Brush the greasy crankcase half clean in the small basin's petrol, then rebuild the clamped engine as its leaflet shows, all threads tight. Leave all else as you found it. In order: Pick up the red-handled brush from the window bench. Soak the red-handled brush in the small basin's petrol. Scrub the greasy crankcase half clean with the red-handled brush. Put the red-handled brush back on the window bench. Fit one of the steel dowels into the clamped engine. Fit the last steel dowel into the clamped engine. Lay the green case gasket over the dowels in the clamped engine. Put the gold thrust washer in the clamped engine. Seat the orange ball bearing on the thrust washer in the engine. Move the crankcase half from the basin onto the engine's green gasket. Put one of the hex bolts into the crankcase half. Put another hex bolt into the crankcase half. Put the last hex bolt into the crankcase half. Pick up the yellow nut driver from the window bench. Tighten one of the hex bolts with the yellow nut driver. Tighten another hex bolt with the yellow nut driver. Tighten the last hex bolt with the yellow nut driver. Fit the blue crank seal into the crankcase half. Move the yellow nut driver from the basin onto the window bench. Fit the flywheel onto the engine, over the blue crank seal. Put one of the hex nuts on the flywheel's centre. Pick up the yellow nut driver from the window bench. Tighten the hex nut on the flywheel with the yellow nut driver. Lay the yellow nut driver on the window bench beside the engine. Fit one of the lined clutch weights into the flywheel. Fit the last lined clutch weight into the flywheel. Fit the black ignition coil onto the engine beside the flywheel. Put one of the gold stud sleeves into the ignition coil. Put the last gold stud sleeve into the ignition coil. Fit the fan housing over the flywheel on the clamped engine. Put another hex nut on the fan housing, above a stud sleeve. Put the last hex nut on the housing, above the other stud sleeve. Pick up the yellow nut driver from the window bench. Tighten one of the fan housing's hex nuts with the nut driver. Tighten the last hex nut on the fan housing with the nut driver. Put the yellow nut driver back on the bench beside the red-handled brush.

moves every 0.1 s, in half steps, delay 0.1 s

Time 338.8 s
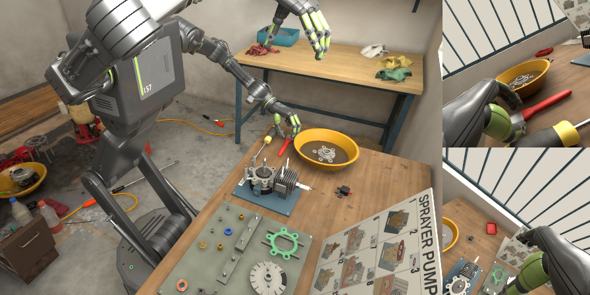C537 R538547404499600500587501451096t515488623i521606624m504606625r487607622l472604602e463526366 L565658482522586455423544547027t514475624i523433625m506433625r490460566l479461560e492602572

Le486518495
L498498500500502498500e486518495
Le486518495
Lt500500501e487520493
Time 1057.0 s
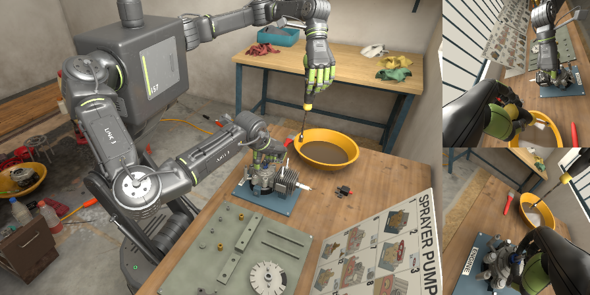C537 R533640415501600500570499571007t517531606i518562608m506545563r490543556l478542551e457601351 L568593452501600499499501600022t516471624i522436625m504434625r487439621l472438609e538558543

hold
Rt500503499i502492496
hold
hold
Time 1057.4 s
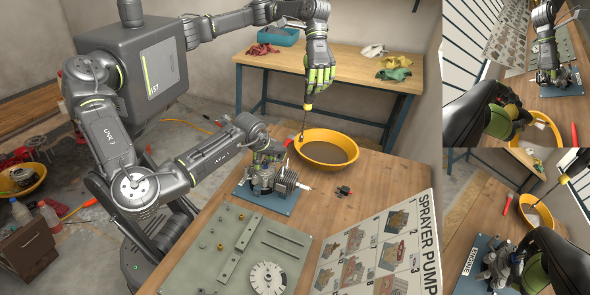C537 R533639415502600501570498571007t517531607i518562608m506545563r490543556l478542551e457601350 L568593452501600499499501600022t516471624i522436625m504434625r487439621l472438609e538558543

hold
hold
R498500500
hold
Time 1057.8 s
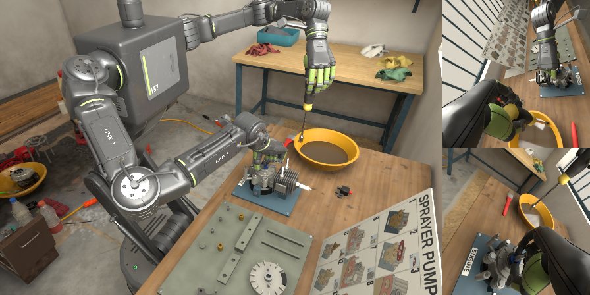C537 R533639415502600501570498571007t517531607i519562608m506545563r490543556l478542551e457601350 L568593452501600499499501600022t516471624i522436625m504434625r487439621l472438609e538558543

R496502498
Rt500505497
R496502498
hold
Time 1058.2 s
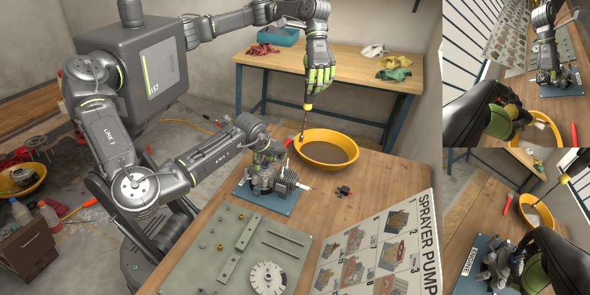C537 R533640415502600501570498571008t517531607i519561608m506545563r490543556l478542551e457602350 L568593452501600499499501600022t516471624i522436625m504434625r487439621l472438609e538558543

R496502498
hold
hold
hold
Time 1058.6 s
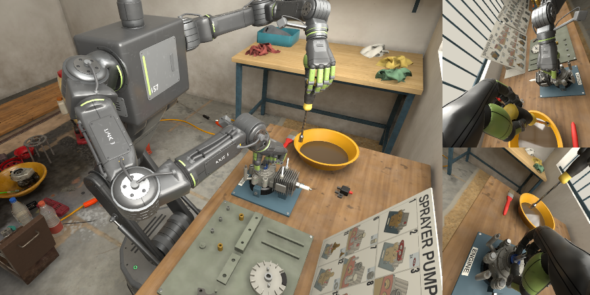C537 R533640415502600501570498571007t517531607i519562608m506545563r490543556l478542551e456602350 L568593452501600499499501600022t516471624i522436625m504434625r487439621l472438609e538558543

Rt500502499i500496498
Rt500500501i500499500
Rt500498500i500502500
Rt500495501i500504500
